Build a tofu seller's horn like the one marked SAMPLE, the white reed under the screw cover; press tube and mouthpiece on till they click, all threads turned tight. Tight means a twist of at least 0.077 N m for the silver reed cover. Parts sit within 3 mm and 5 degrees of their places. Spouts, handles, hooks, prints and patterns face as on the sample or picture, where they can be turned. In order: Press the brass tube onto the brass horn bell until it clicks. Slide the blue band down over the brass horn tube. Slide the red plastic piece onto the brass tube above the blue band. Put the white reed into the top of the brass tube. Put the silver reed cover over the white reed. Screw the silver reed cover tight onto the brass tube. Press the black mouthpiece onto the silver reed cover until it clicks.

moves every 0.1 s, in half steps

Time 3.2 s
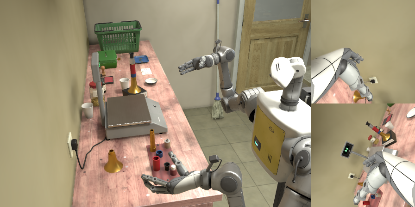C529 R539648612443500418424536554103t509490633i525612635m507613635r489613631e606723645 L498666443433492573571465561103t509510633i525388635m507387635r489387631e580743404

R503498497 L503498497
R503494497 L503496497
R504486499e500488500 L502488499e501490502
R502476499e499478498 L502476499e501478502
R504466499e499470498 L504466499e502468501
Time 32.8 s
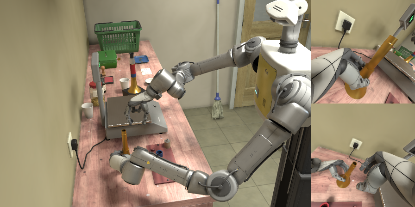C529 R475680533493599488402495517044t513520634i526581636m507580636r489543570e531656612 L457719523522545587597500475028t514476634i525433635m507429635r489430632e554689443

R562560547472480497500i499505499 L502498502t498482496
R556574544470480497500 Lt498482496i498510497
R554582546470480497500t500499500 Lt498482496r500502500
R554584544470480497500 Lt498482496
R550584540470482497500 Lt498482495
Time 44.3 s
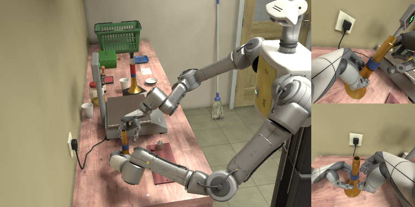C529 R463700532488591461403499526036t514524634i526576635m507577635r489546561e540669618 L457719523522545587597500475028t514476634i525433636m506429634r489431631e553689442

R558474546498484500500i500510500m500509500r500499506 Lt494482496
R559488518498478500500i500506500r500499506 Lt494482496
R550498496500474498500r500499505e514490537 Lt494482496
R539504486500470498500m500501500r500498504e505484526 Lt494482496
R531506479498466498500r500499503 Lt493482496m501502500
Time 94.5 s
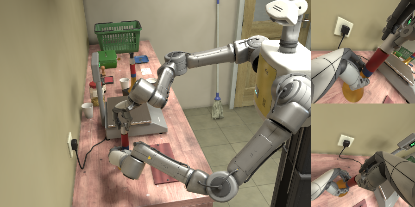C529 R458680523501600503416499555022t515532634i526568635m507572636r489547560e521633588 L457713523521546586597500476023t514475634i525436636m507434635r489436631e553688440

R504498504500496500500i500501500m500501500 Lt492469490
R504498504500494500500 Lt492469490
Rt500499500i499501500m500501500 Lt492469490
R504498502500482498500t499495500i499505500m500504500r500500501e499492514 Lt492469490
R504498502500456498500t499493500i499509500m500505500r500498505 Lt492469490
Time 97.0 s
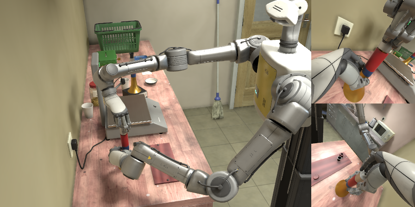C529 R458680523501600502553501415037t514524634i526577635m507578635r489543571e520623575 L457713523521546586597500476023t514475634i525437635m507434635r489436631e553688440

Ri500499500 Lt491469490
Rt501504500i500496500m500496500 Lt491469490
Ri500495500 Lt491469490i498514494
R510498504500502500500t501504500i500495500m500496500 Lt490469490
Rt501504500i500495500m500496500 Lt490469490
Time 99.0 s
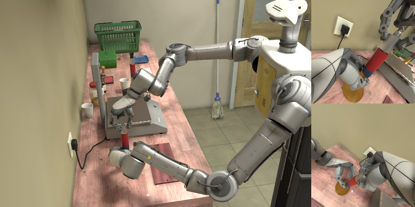C529 R458680523502600502402502482021t516532634i526567635m506571635r489545561e523630608 L457713523521546586597500476023t514475634i525436635m507434635r489436631e553688440

R504496498502596504500t501517495r500502499 Lt490470490r501502500
R504496500504590504500t501517495 Lt490470490
R504496502504578504500t501517495e493506416 Lt490470490
R504496502504552502500t501517495 Lt490470490
R504496502502522500500t501517495 Lt490470490
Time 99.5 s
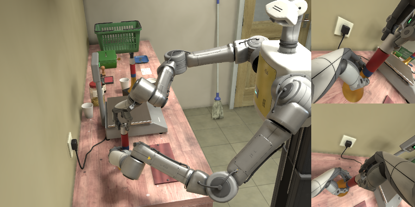C529 R458680523501600502415500553020t516532634i526567635m506571635r489547560e521632589 L457713523521546586597500476023t514475634i525436635m507434635r490435631e553688440

Rt501517495 Lt490470490
Rt501517495 Lt490470490
Rt500515496i498492498m500491497 L504498502t490470490
R504496502t500507498i499496499m500496498 Lt490470490
Rt500500499i501500500m499500500 Lt490470490
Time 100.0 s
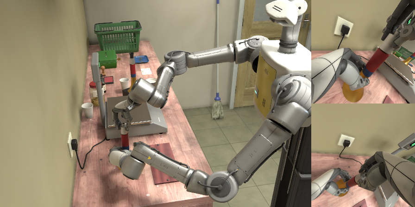C529 R458680523501600502416500555021t515532634i526568636m507571635r489547560e521632588 L457713523521546586597500476023t514475634i525436635m507434635r490435631e553688440

R504496502500498500500t500499500i500501500m500501500 Lt490470490
R504496502500496500500m500501500 Lt490470490
R504496504500496500500t500499500i499501500m500501500 Lt490470490
R504498504500496500500t500499500i500501500m500502500 Lt490470490
R504498502500478500500t499495500i500506499m500505500r500499502 Lt490470490
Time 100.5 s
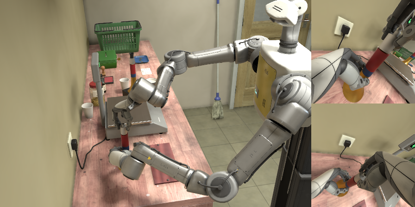C529 R458680523501600503415500552026t515529634i526570636m506573636r489547560e521631589 L457713523521546586597500476023t514475634i525436635m507434635r490435631e553688440

R502498502500452500500t499494500i500509499r500498505 Lt490470490
R502498504498430498500t499496500i499509499r500497507e505490568 Lt490470490r500503499
R504498504498414498500i500503500r500498507 Lt490470490
R504498504498406498500i500499500r500499505 Lt490470490
R502498502496404496500r500500503 Lt490470490
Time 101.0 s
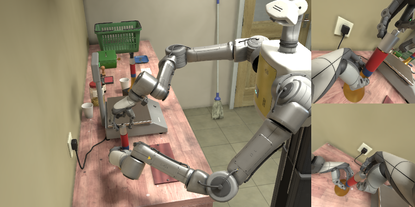C529 R459680523501600504401501488037t514524634i526579635m506577636r489543569e522629606 L457713523521546586597500476023t514475634i525437635m507434635r490436631e553688440

R502498502496404496500r500500502e512486555 Lt490470490
R502496502496404498500 L502498500t490470490
R502496502496406498500 Lt490470490
R500496502496406498500 Lt490470490
R500496500498406498500 Lt490470490
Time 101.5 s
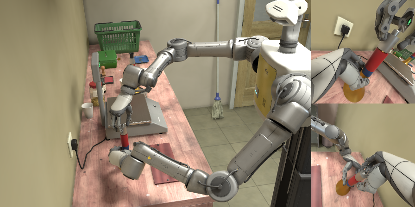C529 R459680524501600504447504415037t514524634i526578635m506577636r489543571e524624614 L457713523521546586597500476023t514475634i525437635m507434635r490436631e553688440

R502496498498406496500 Lt490470490
R502496498498404496500 Lt490470490
R502496496498404496500 Lt490470490
R504496496498414496500 Lt490470490
R506496496498428496500 Lt490470490
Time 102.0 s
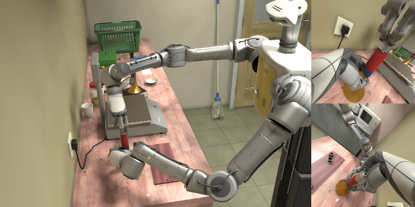C529 R458680524500600503531502405037t514524634i526577635m506577636r489543571e520626592 L457713523521546586597500476023t514475634i525437635m507434635r490436631e553688440

R508496498500448498500 Lt490470490
R510498500502474498500 Lt490470490
Lt490470490
R510498504 Lt490470490
Lt490470490
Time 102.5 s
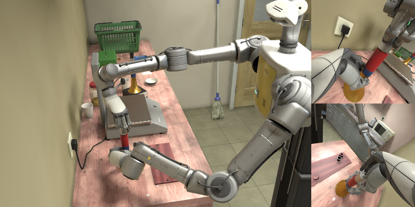C529 R458680523501600503553502415037t514524634i526577635m506577636r489543571e520623576 L457713523521545587597500476023t514475634i525437635m507434635r490436631e553688440

Lt490470490
Lt490470490
Rm501498499 Lt490470490
R508498502t501504500i500496500m501494499 Lt490470490
R508498502m500495500 Lt490470490
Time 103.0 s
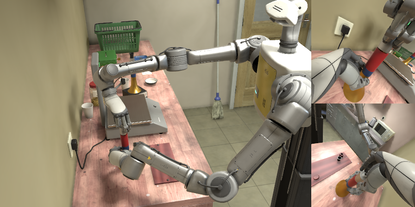C529 R458680523501600503552502415035t514525634i526577635m507575635r489543571e520623576 L457713523521545587597500476023t514475634i525437635m507434635r490436631e553688440

Rm500496500 Lt490470490
R508498502t500503500i500496500m500496500 Lt490470490
R508498502500502500500t500503500m500495500 Lt490470490
R506498502500506502500t500503500i500496500m500495500 Lt490470490
R506498504500526502500t500499500i500496500m500501500 Lt490470490
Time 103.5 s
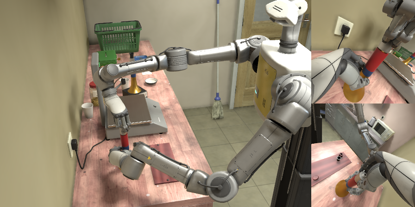C529 R458680522501600503551502414025t515529634i526570635m507570636r489543571e520624577 L457713523521545587597500476023t514475634i525437635m507434635r490436631e553688440

R506498506500552502500 Lt490470490
R506498508500574502500i500496500 Lt490470490
R506498504498590504500t501508499i499498500m500495499 Lt490470490
R506498502498596504500t501516496i499495498m499490497r500500497 Lt490470490
R506498500498596504500t502523493i498492497m499487495 Lt490470490m499510496
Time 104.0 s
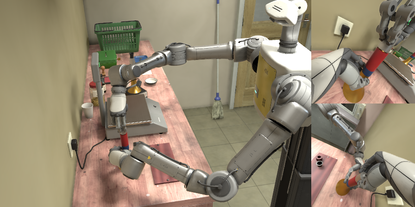C529 R458680523501600504484504401022t515531634i526567635m507571636r489543570e522627607 L457713524521546586597500476023t514475634i525436635m507434635r489436631e553688440

R504498498498596504500t502520494m499487495r500500497 Lt490470490
R504498498498596504500t501520494i498491497m500486495r500500497 Lt490470490
R504498500500596504500t501519494r500500497 Lt490470490
R504496500500596504500t501520494r500500497 Lt490470490
R502496498500596504500t501520494r500501497e490516456 Lt490470490r500502500
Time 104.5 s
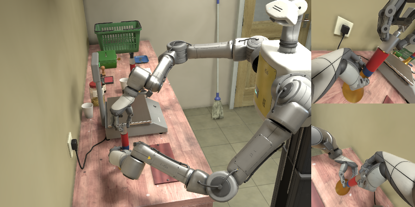C529 R459680523502600503412503452020t515532634i525567635m507570636r489544565e524628613 L457713523521546586597500476023t514475634i525436635m507434635r489436631e553688440

R500496498502596504500t501520494r500501497 Lt490470490
R502496500504596504500t501520494r500501497 Lt490470490
R504496500504596504500t501520494e488508413 Lt490470490
R504496500502588504500t501520494i499492497r500501498 Lt490470490
R504496500504574502500t501520494 Lt490470490
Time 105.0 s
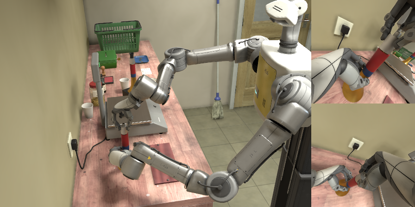C529 R458680523501600501407500536020t515532634i525566635m508571636r489545561e521631595 L457713523521546586597500476023t514475634i525436635m507434635r489435631e553688440

R504496502504546502500t500520494r499502499 Lt490470490r500503499
R504496502502518502500t500520494i499492498 Lt490470490
Rt500520494 Lt490470490
Rt500520494 Lt490470490
Rt500516495i498494498m499488495 Lt490470490
